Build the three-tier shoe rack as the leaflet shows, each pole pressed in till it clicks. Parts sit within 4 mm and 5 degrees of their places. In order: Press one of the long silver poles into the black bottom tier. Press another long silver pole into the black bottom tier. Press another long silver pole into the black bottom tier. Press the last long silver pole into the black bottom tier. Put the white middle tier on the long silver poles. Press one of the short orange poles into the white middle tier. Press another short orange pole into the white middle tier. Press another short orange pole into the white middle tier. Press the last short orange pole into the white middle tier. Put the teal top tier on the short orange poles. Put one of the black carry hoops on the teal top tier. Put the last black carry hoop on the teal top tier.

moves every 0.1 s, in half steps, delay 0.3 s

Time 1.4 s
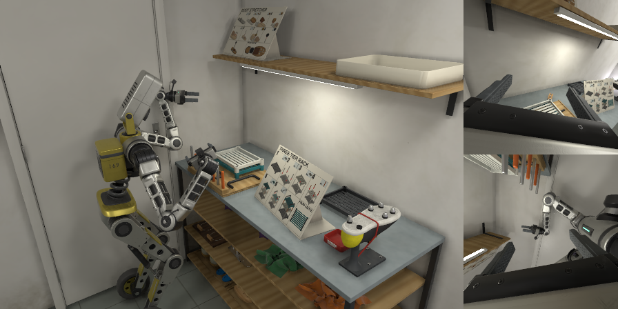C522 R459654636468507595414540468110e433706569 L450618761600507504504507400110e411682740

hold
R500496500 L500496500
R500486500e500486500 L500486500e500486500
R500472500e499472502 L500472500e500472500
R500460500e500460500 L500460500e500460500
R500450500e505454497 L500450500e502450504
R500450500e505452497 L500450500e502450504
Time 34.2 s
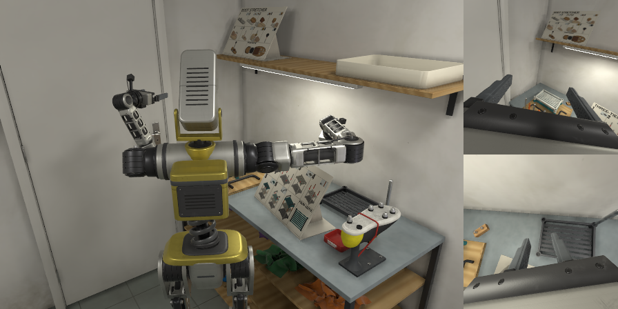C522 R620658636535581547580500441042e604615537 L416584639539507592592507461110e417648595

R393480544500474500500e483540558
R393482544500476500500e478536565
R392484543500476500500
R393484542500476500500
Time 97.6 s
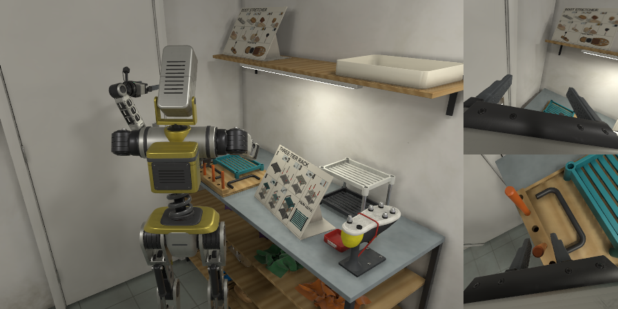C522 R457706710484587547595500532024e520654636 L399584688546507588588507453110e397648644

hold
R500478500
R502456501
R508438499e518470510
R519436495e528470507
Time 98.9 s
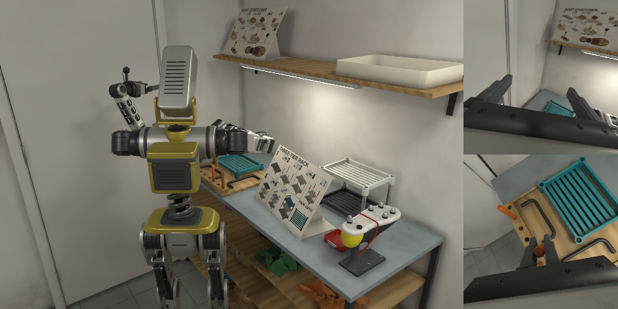C522 R478684705488586549597500523015e539645632 L399584688546507588588507453110e397648644

R609460478499524502500
R609460478500524500500
R607462477498524499500
R607460477498526499500
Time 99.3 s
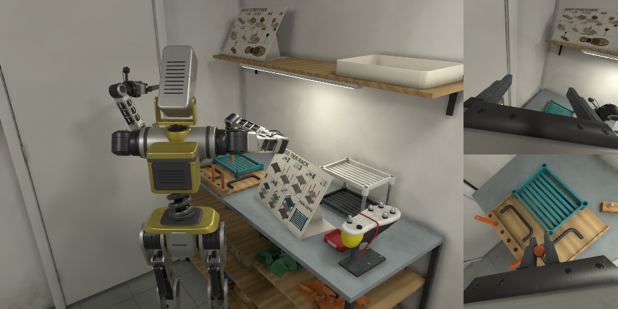C522 R501675701497586550600500506015e553641624 L399584688546507588588507453110e397648644

R609460478500526500500
R609462478500524500500
R608464475500524500500
R608462475500524500500e531470450
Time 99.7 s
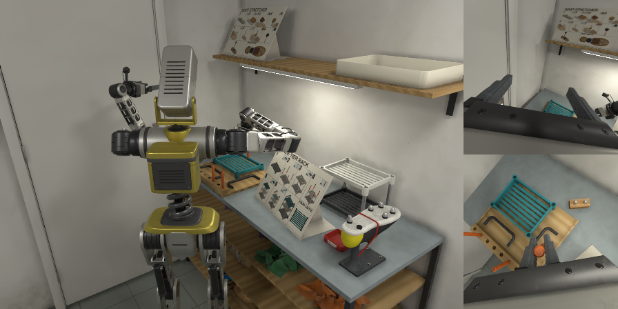C522 R524667696506587550599500488015e564635613 L399584688546507588588507453110e397648644

R608462475498524499500e527470452
R608462475498524499500
R607464474500524500500
R608464472500524500500
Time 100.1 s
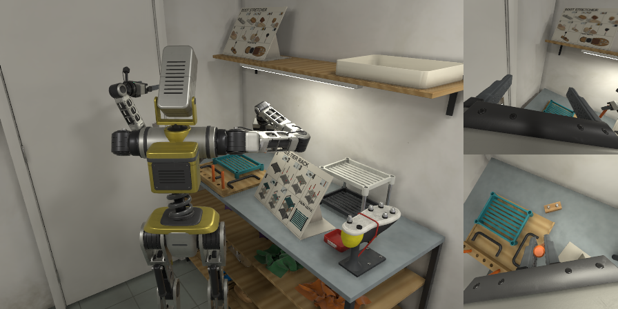C522 R550657690516587548595501468015e573628600 L399584688546507588588507453110e397648644

R609464471501524498500
R608466470501526498500
R608470470500526500500
R608474470498524499500
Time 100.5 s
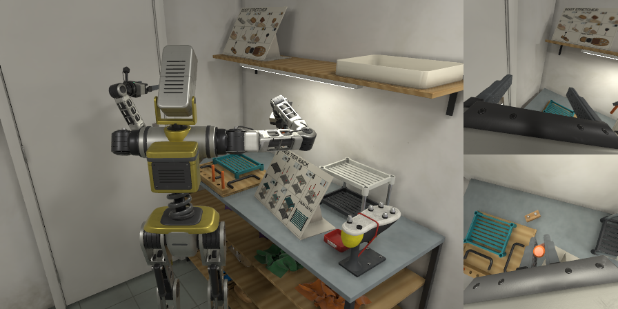C522 R573650684524587544588500452015e576624592 L399584688546507588588507453110e397648644

R611480469498524499500
R612484468500524500500
R612492465501524498500
R612498465501524498500
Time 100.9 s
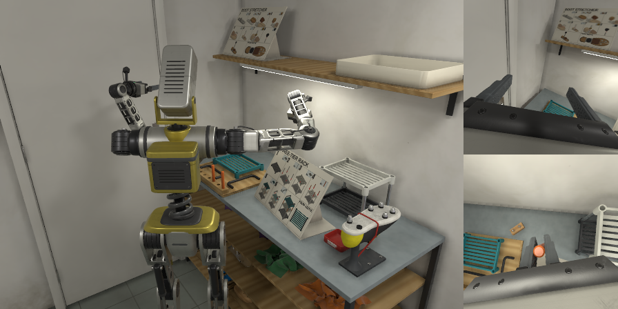C522 R594644678531587539579500438015e577622589 L399584688546507588588507453110e397648644

R612506468500524497500
R609514468500524500500
R607524471500520500500
R601532472501516498500
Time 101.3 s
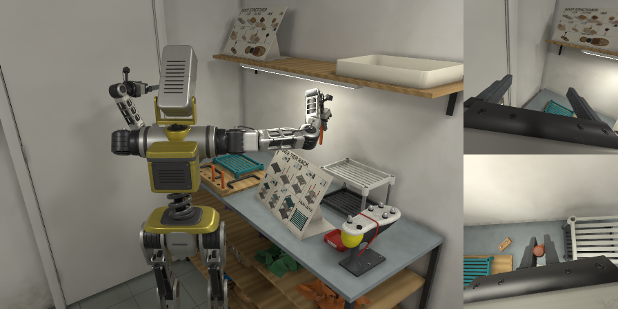C522 R621642669537587533565501424015e577621589 L399584688546507588588507453110e397648644

R580542478500510497500
R557546485
R529534493
R510518500
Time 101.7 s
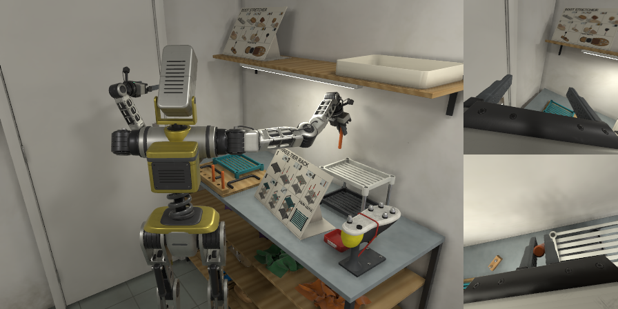C522 R640647664541587528555501416015e575621594 L399584688546507588588507453110e397648644

R500506503
R499504502
hold
hold
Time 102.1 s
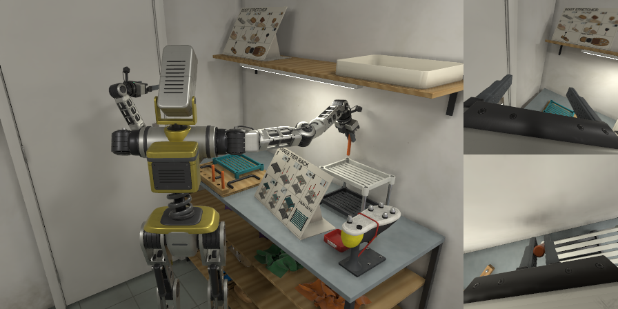C522 R648654661542587527553500415015e574622598 L399584688546507588588507453110e397648644

hold
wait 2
R500504500
R500508500500502500500
R498510499
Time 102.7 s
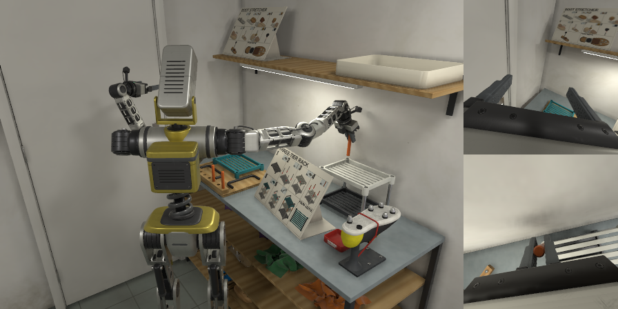C522 R648655661542587527553500415015e574622597 L399584688546507588588507453110e397648644

R498510499
R500510500
R500510500e502498494
R499510502
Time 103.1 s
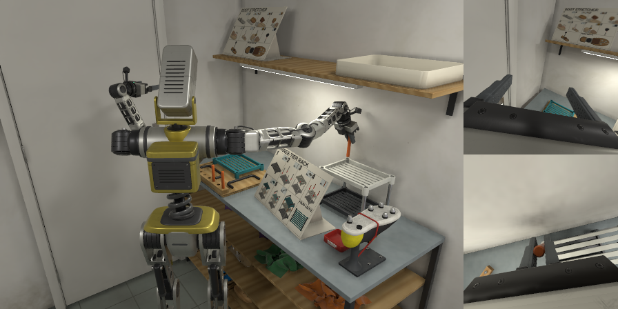C522 R648657661543587526553500415015e574623597 L399584688546507588588507453110e397648644

R501510498
R500512500
R500512500
R500510500
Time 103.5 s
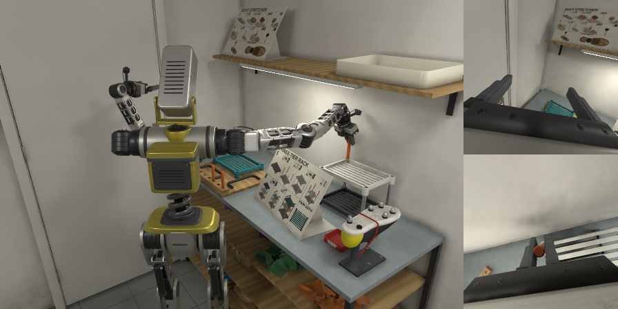C522 R648659661543587526553500415015e575623596 L399584688546507588588507453110e397648644

R500508500
R500510500
R500510500
R500510500
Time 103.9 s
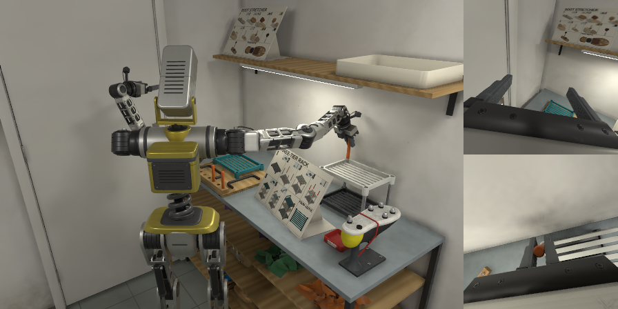C522 R648661661542587526553500415015e575624596 L399584688546507588588507453110e397648644

R500510500
R500506500
R500502500
hold
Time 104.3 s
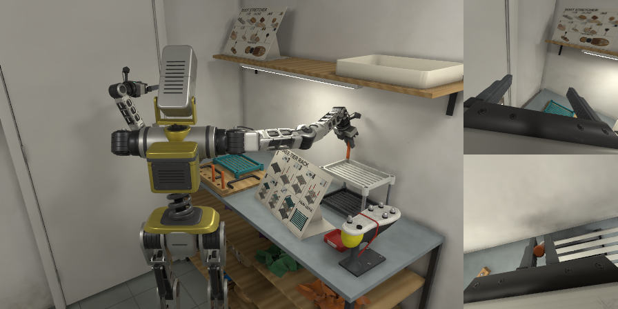C522 R648662661543586527553500415015e575624595 L399584688546507588588507453110e397648644

R500500500
hold
hold
R500500500500500500527
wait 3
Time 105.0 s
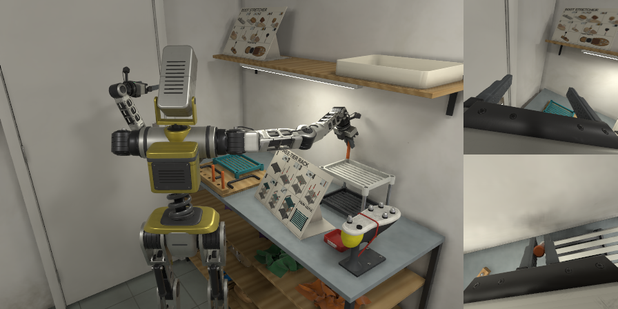C522 R648662662543586526553500415015e575624595 L399584688546507588588507453110e397648644

R500488500
R500468500
R498448499
R497432500
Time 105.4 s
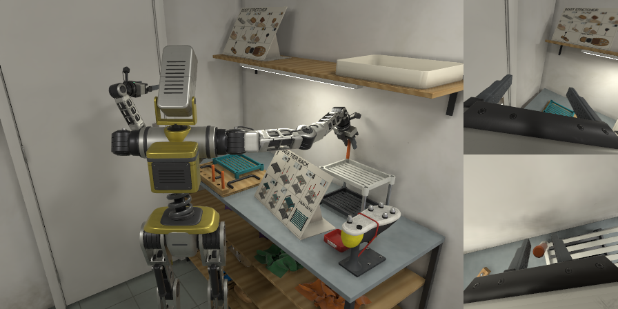C522 R648662661543586526553500415042e575624595 L399584688546507588588507453110e397648644

R483432504
R458444510500498500500
R433462515503494500500
R413480521503490500500
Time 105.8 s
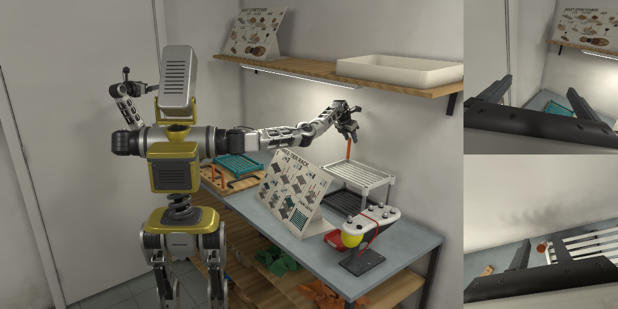C522 R648652661543586527553500415042e574621597 L399584688546507588588507453110e397648644

R397494527503484500500
R389504531504480498500
R389512531506478499500
R391520535504476501500
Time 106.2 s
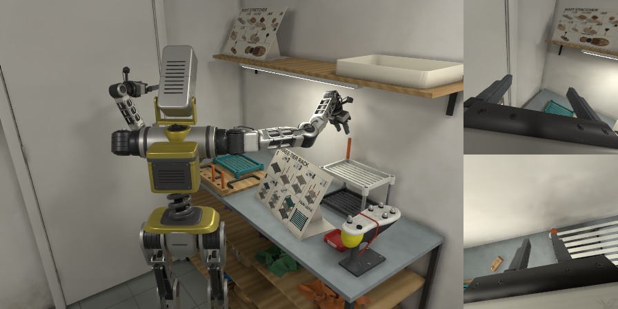C522 R632643665542586530557501418042e577621588 L399584688546507588588507453110e397648644

R393524536504476501500
R393526536506476499500
R394526534506476499500e503498497
R394526534506476499500
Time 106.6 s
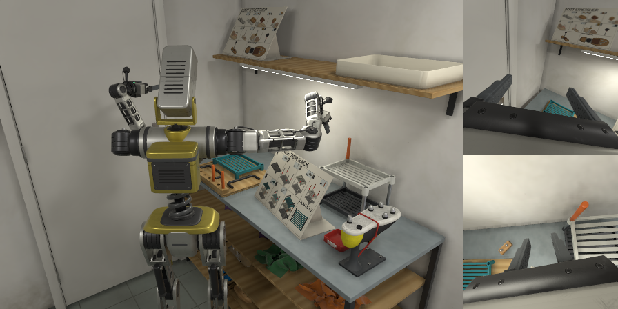C522 R612645671538584538568502427042e578621583 L399584688546507588588507453110e397648644

R394526534506476499500
R395528533506476499500
R396526531506478499500
R394526532506478499500
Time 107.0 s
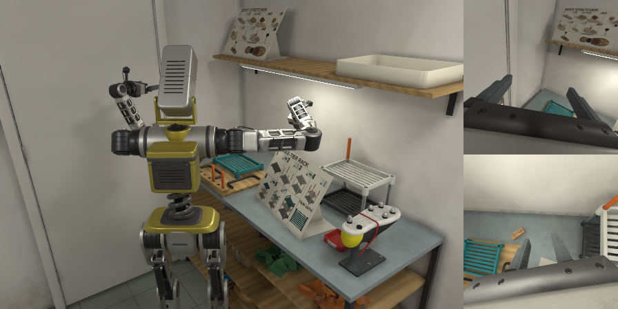C522 R586650680531581549581504442042e578622584 L399584688546507588588507453110e397648644

R392528530504476498500
R393526529504476498500
R395526527506476499500e485522540
R395528527506476499500e482520544
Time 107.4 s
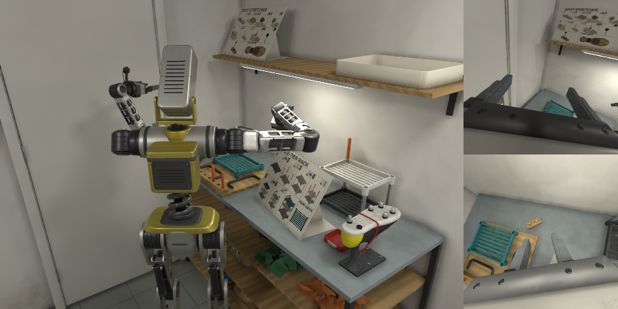C522 R564656687523579557590505456042e576627591 L399584688546507588588507453110e397648644

R393526529506478499500
R393526529506478499500
R393530526506476499500
R394530524505476497500
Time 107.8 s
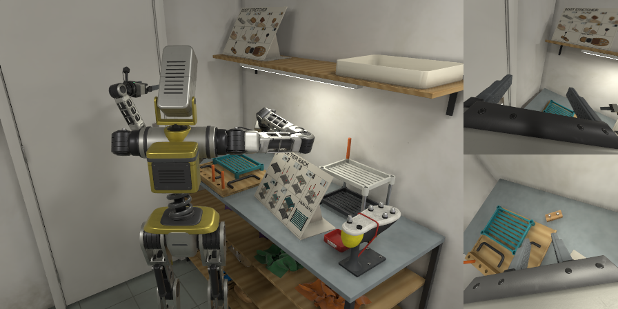C522 R544661692515577562595506471042e573630597 L399584688546507588588507453110e397648644

R394528524505476497500
R394528524506478499500e456526550
R394530524506478499500e456522547
R394528524507476498500
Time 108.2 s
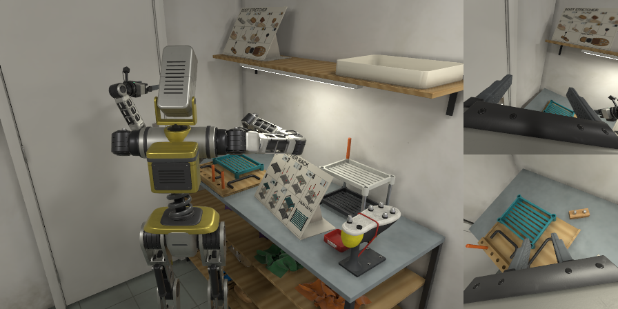C522 R518668699504574567599505490042e564639611 L399584688546507588588507453110e397648644

R393528523507476498500
R393530523506478499500
R393530523506478499500
R394530524504476498500
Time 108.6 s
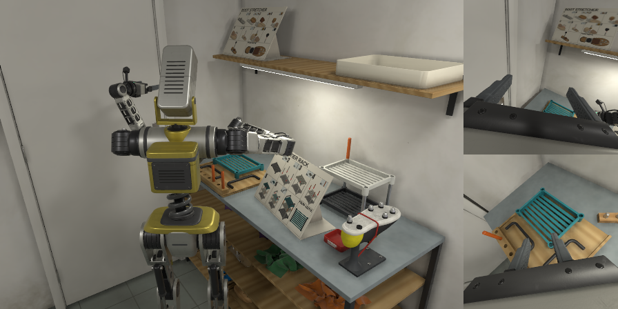C522 R499674704494572570600504505042e557643619 L399584688546507588588507453110e397648644

R396530523504476498500e434514536
R396530523507478498500e431512534
R400534527506482499500e425514531
R406540532503488500500e419514526
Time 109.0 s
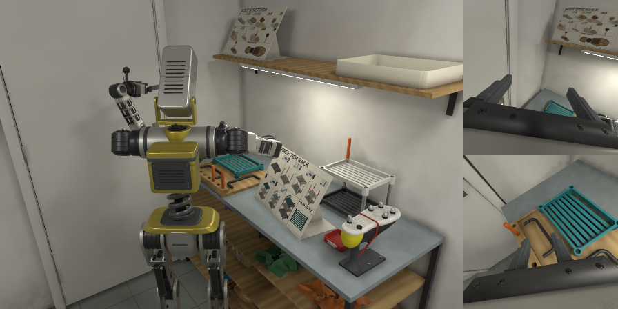C522 R473681709482569570597502524042e539649630 L399584688546507588588507453110e397648644

R425540537503492500500
R451536535
R477526525
R493512515
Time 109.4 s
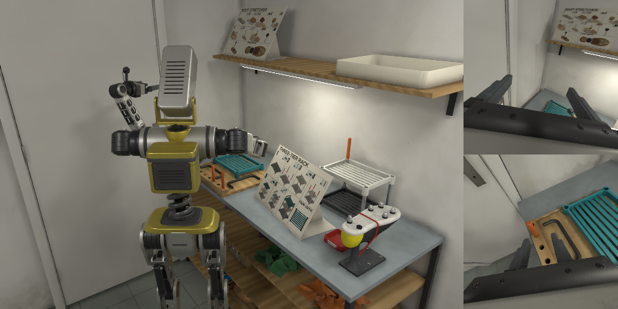C522 R454688715475567569594500534042e527651635 L399584688546507588588507453110e397648644

R501504506
hold
hold
R496514515
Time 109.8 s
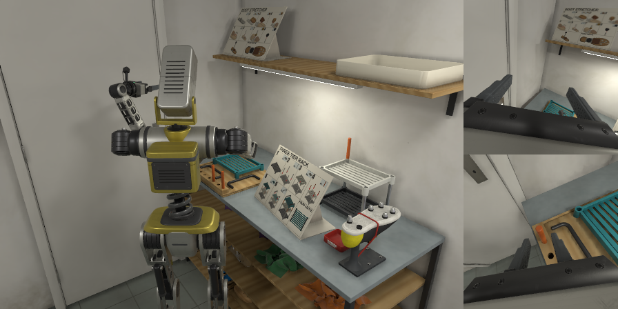C522 R447693720474567570593500536042e517653637 L399584688546507588588507453110e397648644

R490528531
R485538540
R484540541
R484538539
R489530532
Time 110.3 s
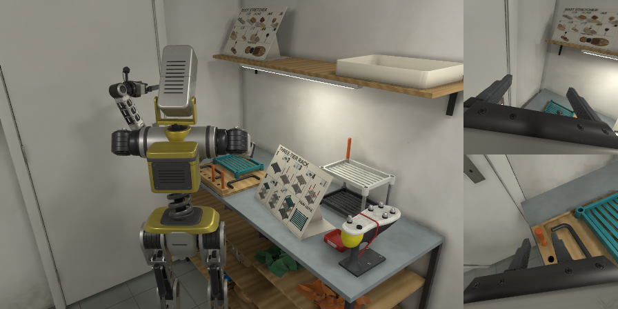C522 R446696724473567569593500536042e514653637 L399584688546507588588507453110e397648644

R495516519
R498504506
hold
R500500500500500500460
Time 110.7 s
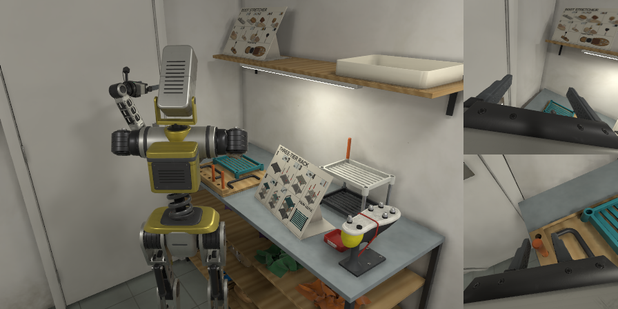C522 R443704732473567569593500536042e501652638 L399584688546507588588507453110e397648644

R500500500500500500460
R500500500500500500473
hold
R500500500
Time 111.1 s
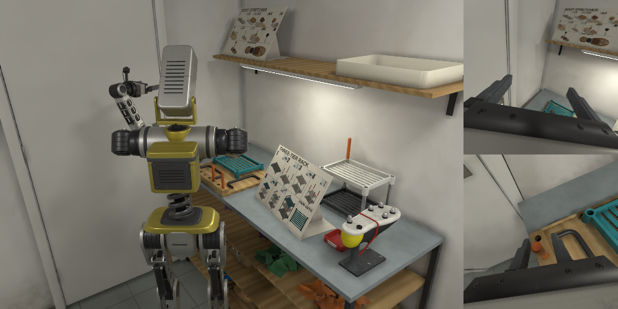C522 R443705732473567570593500536027e500652638 L399584688546507588588507453110e397648644

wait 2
R500478500
R500454500
R504434498
R512428495e541474513
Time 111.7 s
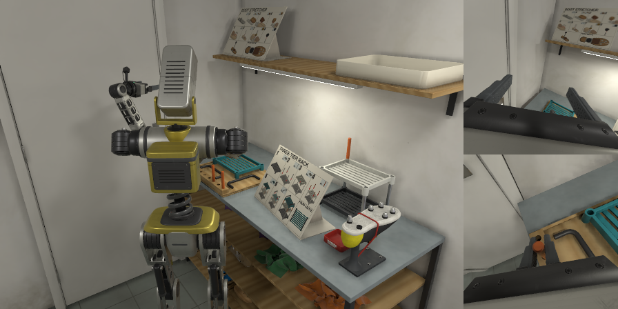C522 R443705732474567569593500536015e500652638 L399584688546507588588507453110e397648644

R532424483500502500500e565474509
R557426469500506500500
R576434459500510500500
R586444452500512500500
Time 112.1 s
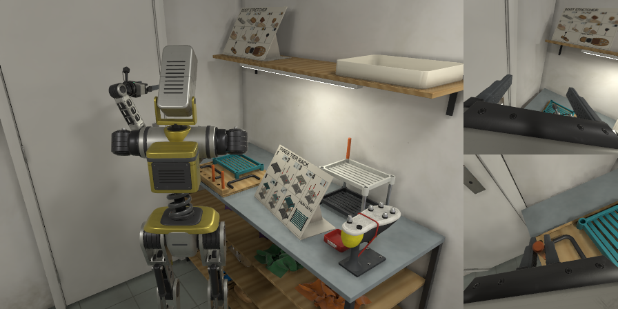C522 R446688731474567570594500535015e510647640 L399584688546507588588507453110e397648644

R590452450499516502500
R593456447497520500500
R594458445498522499500e578486468
R594458445500522500500e575480466
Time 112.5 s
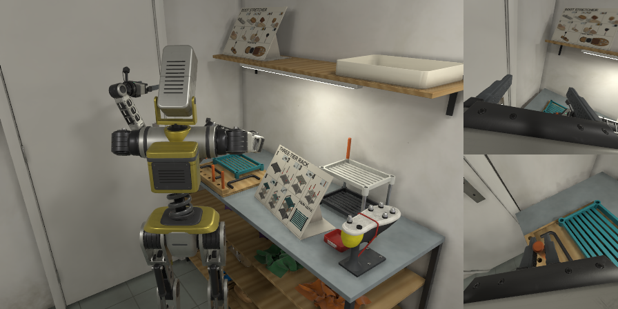C522 R461677722479566572596500528015e525646638 L399584688546507588588507453110e397648644

R593458444500524500500e569480464
R591456443500524500500
R591456443498522499500
R591454443497522500500
